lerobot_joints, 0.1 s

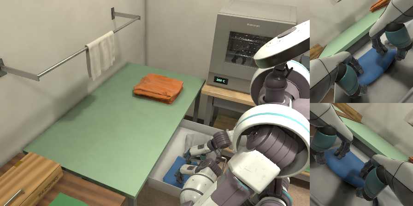R joints -18 38 -22 129 -5 -51 38, 336 -193 725, 6 1 -100, 98 17 6, 39, tips 21 28 153, 30 88 155, 6 88 154. L joints 40 32 -95 122 -13 -84 86, 334 -47 723, 5 -1 -100, -98 17 -5, 39, tips 22 -29 153, 29 -88 154, 6 -87 154. Torso joints 550. Base. Camera 101 908 1938, 34 -75 -57, -90 -43 1
{"right_j1.pos": -18.0, "right_j2.pos": 38.0, "right_j3.pos": -22.0, "right_j4.pos": 128.6, "right_j5.pos": -5.1, "right_j6.pos": -50.9, "right_j7.pos": 37.6, "right_grip.pos": 33, "right_thumb_x.pos": 21.2, "right_thumb_y.pos": 28.4, "right_thumb_z.pos": 153.1, "right_index_x.pos": 29.7, "right_index_y.pos": 87.7, "right_index_z.pos": 154.6, "right_middle_x.pos": 5.8, "right_middle_y.pos": 87.6, "right_middle_z.pos": 154.2, "left_j1.pos": 40.4, "left_j2.pos": 32.2, "left_j3.pos": -95.0, "left_j4.pos": 121.6, "left_j5.pos": -13.4, "left_j6.pos": -84.0, "left_j7.pos": 86.5, "left_grip.pos": 32, "left_thumb_x.pos": 21.5, "left_thumb_y.pos": -28.6, "left_thumb_z.pos": 153.0, "left_index_x.pos": 29.4, "left_index_y.pos": -87.9, "left_index_z.pos": 154.5, "left_middle_x.pos": 5.5, "left_middle_y.pos": -87.3, "left_middle_z.pos": 154.0, "t1.pos": 549.6, "forward.pos": 0.0, "left.pos": 0.0, "turn_left.pos": 0.0}

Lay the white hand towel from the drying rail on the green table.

{"right_j1.pos": -18.3, "right_j2.pos": 38.9, "right_j3.pos": -22.5, "right_j4.pos": 129.3, "right_j5.pos": -4.5, "right_j6.pos": -52.2, "right_j7.pos": 38.2, "right_grip.pos": 32, "right_thumb_x.pos": 21.1, "right_thumb_y.pos": 28.6, "right_thumb_z.pos": 153.1, "right_index_x.pos": 29.8, "right_index_y.pos": 86.5, "right_index_z.pos": 154.4, "right_middle_x.pos": 5.8, "right_middle_y.pos": 87.5, "right_middle_z.pos": 154.1, "left_j1.pos": 39.9, "left_j2.pos": 32.1, "left_j3.pos": -94.9, "left_j4.pos": 122.3, "left_j5.pos": -12.4, "left_j6.pos": -84.8, "left_j7.pos": 86.1, "left_grip.pos": 32, "left_thumb_x.pos": 21.5, "left_thumb_y.pos": -29.3, "left_thumb_z.pos": 152.9, "left_index_x.pos": 29.5, "left_index_y.pos": -87.0, "left_index_z.pos": 154.2, "left_middle_x.pos": 5.5, "left_middle_y.pos": -86.8, "left_middle_z.pos": 154.2, "t1.pos": 550.1, "forward.pos": -0.1, "left.pos": -0.1, "turn_left.pos": 0.0}
